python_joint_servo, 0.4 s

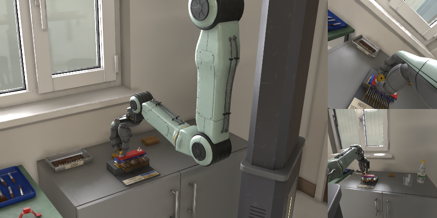R joints 23 -7 110 -3 -66 5, 499 -163 912, 0 0 -100, 89 -46 0, 20, tips 20 36 148, 31 75 150, 8 75 150, -14 52 68. Torso joints 795. Base. Camera -319 1050 1653, 43 -83 -36, -88 -47 2
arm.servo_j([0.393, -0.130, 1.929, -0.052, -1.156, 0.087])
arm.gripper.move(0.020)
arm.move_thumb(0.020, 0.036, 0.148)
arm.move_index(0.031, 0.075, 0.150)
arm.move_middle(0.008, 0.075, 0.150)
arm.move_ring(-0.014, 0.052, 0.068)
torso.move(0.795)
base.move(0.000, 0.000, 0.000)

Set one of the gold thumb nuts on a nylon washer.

arm.servo_j([0.393, -0.131, 1.916, -0.052, -1.143, 0.087])
arm.gripper.move(0.005)
arm.move_thumb(0.021, 0.046, 0.146)
arm.move_index(0.030, 0.069, 0.148)
arm.move_middle(0.007, 0.070, 0.148)
